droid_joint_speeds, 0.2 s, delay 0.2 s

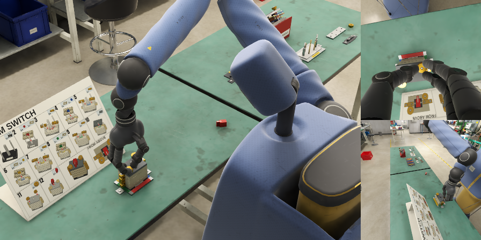R joints 121 9 -101 122 -68 22 123, 513 126 108, 0 1 -100, 15 99 1, 6, tips 0 -16 175, 15 13 178, -15 14 178. Torso joints 559. Base. Camera -477 835 1236, 57 -54 -62, -69 -73 0

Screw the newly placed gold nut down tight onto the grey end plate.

[-0.06, -0.01, 0.05, -0.02, -0.06, 0.01, 1.28, 1.00, 0.000, 0.000, 0.000, 0.000, 0.000, 0.000, 0.000, 0.000, 0.000, 0.000, 0.000, 0.000, 0.00]
